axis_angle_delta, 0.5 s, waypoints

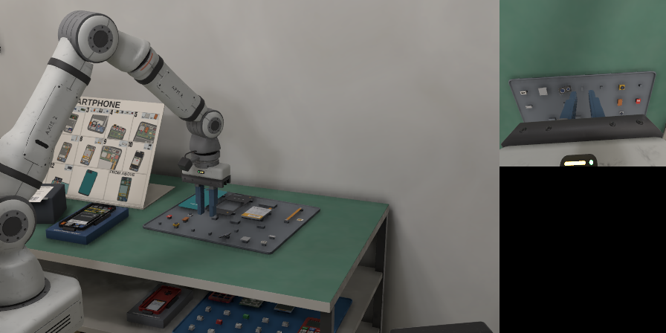R 531 -212 874, 0 1 -100, 2 100 1, 22. Base. Camera -952 -996 1539, 87 39 -31, 41 -91 -1

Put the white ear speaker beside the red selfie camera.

position: -0.1 -14.8 -1.3; rotation: -0.11 0.12 -0.99 1.9
base: 0.0 0.0 0.0
